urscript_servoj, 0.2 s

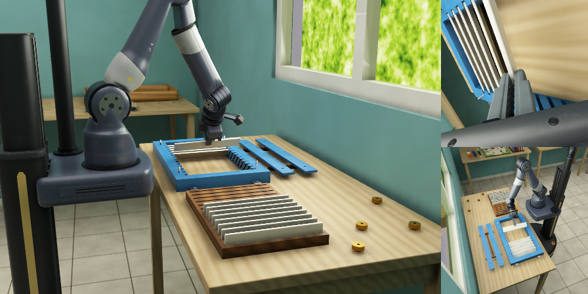R joints -7 38 115 71 44 -53, 393 188 81, 5 67 -74, -1 -74 -67, 5. Torso joints 524. Base. Camera 5 -1312 448, 27 93 -24, 96 -28 0
servoj([-0.1192, 0.6579, 2.0121, 1.2421, 0.7707, -0.9198])
rq_move(243)
set_torso([0.524])
set_base([0.000, 0.000, 0.0000])

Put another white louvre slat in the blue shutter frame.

servoj([-0.2044, 0.7371, 1.9908, 1.4110, 0.7586, -1.0189])
rq_move(255)
set_base([0.000, 0.000, -0.0005])
